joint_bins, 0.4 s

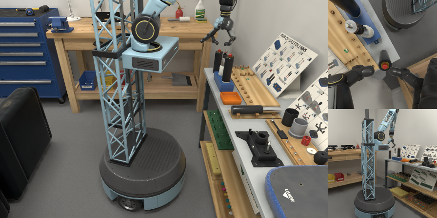R joints -14 31 45 120 -33 42 -84, 409 421 963, -1 -1 -100, -96 28 0, 35, tips 0 -32 156, 30 123 159, 0 27 160, -30 122 159. Torso joints 509. Base. Camera 493 -1124 1450, -24 80 -55, 96 29 1

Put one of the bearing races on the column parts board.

174 105 143 145 144 128 88 42 128 131 128 128 128 128 128 125 127 128 128 129 128 128 128 128
